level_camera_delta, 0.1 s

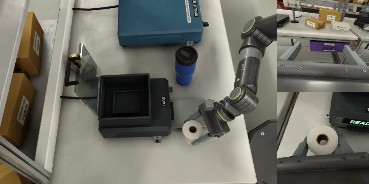R 114 943 379, -67 72 -17, -25 0 97, 67. L 701 863 -223, -99 12 9, 9 -4 100, 110. Camera 1004, -6 87 50, 100 7 0

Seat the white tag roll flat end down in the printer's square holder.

R502451498500503500490 L500500500
